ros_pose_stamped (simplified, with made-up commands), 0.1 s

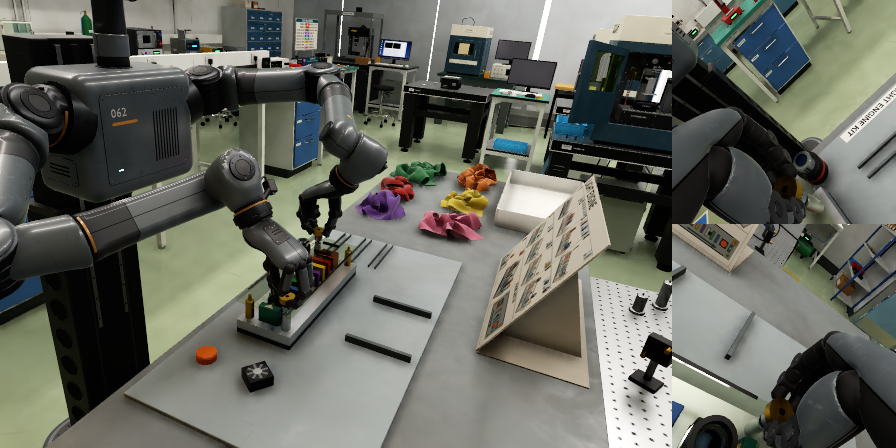R 540 -107 110, 0 0 -100, 99 -11 0, 18, tips 17 30 123, 25 65 124, 6 63 124, -14 42 57. L 454 168 109, -1 -1 -100, 100 -10 -1, 18, tips 18 -28 123, 25 -63 124, 6 -63 124, -14 -43 56. Base. Camera 887 -692 545, -38 83 -40, 89 44 7
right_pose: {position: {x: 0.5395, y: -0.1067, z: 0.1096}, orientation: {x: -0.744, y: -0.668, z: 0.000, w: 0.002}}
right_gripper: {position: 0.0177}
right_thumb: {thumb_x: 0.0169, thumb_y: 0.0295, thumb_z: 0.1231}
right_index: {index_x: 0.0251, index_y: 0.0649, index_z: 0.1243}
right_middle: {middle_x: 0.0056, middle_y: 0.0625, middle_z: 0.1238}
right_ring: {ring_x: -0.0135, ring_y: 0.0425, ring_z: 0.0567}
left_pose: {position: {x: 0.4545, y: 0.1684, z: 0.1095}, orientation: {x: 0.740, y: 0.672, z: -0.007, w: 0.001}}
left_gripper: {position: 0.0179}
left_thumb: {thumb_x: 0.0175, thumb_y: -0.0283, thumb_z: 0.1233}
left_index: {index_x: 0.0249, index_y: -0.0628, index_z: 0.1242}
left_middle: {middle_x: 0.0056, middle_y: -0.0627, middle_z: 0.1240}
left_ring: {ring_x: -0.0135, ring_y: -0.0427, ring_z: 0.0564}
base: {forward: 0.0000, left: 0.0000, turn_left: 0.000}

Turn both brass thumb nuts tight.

right_pose: {position: {x: 0.5399, y: -0.1079, z: 0.1095}, orientation: {x: -0.849, y: -0.528, z: 0.003, w: -0.001}}
right_gripper: {position: 0.0041}
right_thumb: {thumb_x: 0.0169, thumb_y: 0.0325, thumb_z: 0.1231}
right_index: {index_x: 0.0251, index_y: 0.0639, index_z: 0.1243}
right_middle: {middle_x: 0.0056, middle_y: 0.0615, middle_z: 0.1238}
right_ring: {ring_x: -0.0134, ring_y: 0.0422, ring_z: 0.0564}
left_pose: {position: {x: 0.4538, y: 0.1686, z: 0.1093}, orientation: {x: 0.846, y: 0.533, z: -0.001, w: -0.001}}
left_gripper: {position: 0.0041}
left_thumb: {thumb_x: 0.0175, thumb_y: -0.0314, thumb_z: 0.1233}
left_index: {index_x: 0.0249, index_y: -0.0618, index_z: 0.1242}
left_middle: {middle_x: 0.0056, middle_y: -0.0617, middle_z: 0.1240}
left_ring: {ring_x: -0.0134, ring_y: -0.0421, ring_z: 0.0569}
base: {forward: 0.0000, left: 0.0000, turn_left: -0.001}
